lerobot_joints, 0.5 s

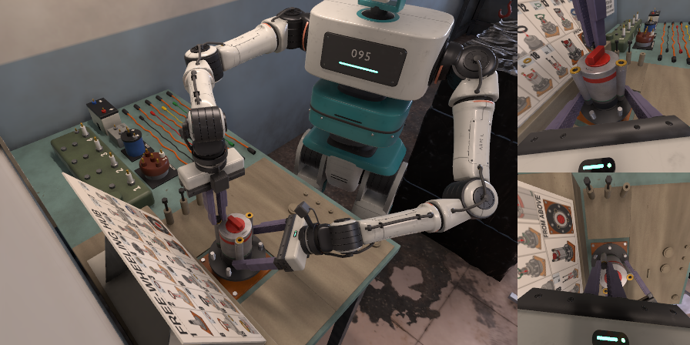R joints 86 20 -80 65 83 -96 -20, 577 -139 985, 0 0 -100, -90 44 0, 14. L joints 48 22 -63 76 93 -39 130, 559 -75 890, 23 -83 -50, -96 -27 0, 95. Torso joints 409. Base. Camera 964 210 1602, -62 -38 -68, -53 85 1
{"right_j1.pos": 85.9, "right_j2.pos": 20.4, "right_j3.pos": -80.1, "right_j4.pos": 64.7, "right_j5.pos": 82.8, "right_j6.pos": -96.0, "right_j7.pos": -20.3, "right_grip.pos": 11, "left_j1.pos": 48.3, "left_j2.pos": 22.0, "left_j3.pos": -62.8, "left_j4.pos": 75.6, "left_j5.pos": 92.6, "left_j6.pos": -39.5, "left_j7.pos": 130.0, "left_grip.pos": 74, "t1.pos": 408.6, "forward.pos": 0.0, "left.pos": 0.0, "turn_left.pos": 0.0}

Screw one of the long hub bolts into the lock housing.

{"right_j1.pos": 85.0, "right_j2.pos": 20.0, "right_j3.pos": -78.0, "right_j4.pos": 64.5, "right_j5.pos": 81.2, "right_j6.pos": -97.3, "right_j7.pos": 41.0, "right_grip.pos": 5, "left_j1.pos": 48.4, "left_j2.pos": 22.1, "left_j3.pos": -62.9, "left_j4.pos": 75.9, "left_j5.pos": 92.4, "left_j6.pos": -39.4, "left_j7.pos": 130.4, "left_grip.pos": 67, "t1.pos": 407.5, "forward.pos": 0.0, "left.pos": 0.0, "turn_left.pos": 0.0}
